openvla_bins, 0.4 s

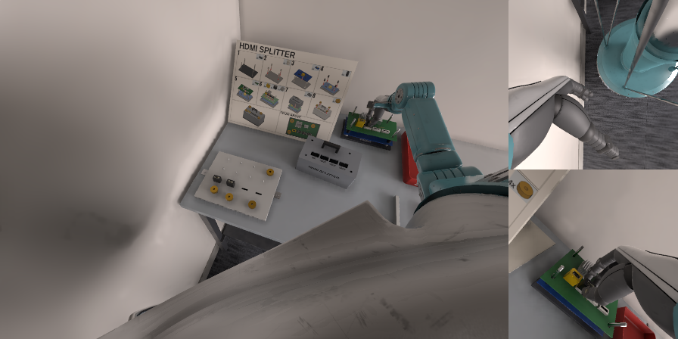R 433 -179 757, 0 53 85, 29 -81 51, 9, tips 15 34 124, 24 58 125, 3 58 125. L -208 643 580, 31 92 25, 28 16 -95, 96, tips 15 12 123, 21 -106 124, 4 -106 125. Base. Head -26 57. Camera 1479, 0 -54 -84

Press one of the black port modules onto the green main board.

128 134 135 129 127 128 0 128 128 127 128 127 127 128 127 128 128 128 128 128 128 128 255 128 128 128 128 128 128 128 128 128 128 128 128 128 128
